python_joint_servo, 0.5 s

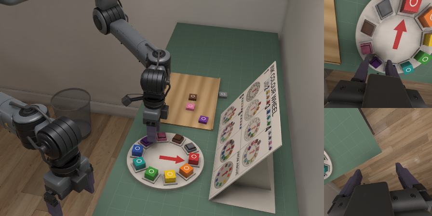R joints -14 -1 3 112 -1 -97 -2, 349 -258 957, 0 0 -100, 0 -100 0, 94. L joints -7 10 -18 94 -50 -81 89, 319 136 869, 0 0 -100, 34 -94 0, 46. Torso joints 643. Base. Camera 790 -589 1641, -41 68 -61, 85 53 2
right.servo_j([-0.248, -0.014, 0.045, 1.949, -0.014, -1.701, -0.033])
right.gripper.move(0.094)
left.servo_j([-0.128, 0.169, -0.318, 1.645, -0.865, -1.413, 1.546])
left.gripper.move(0.046)
torso.move(0.643)
base.move(0.000, 0.000, 0.000)

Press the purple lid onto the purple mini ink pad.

right.servo_j([-0.248, -0.013, 0.043, 1.951, -0.014, -1.703, -0.031])
left.servo_j([-0.061, 0.189, 0.023, 1.532, -1.115, -1.354, 1.378])
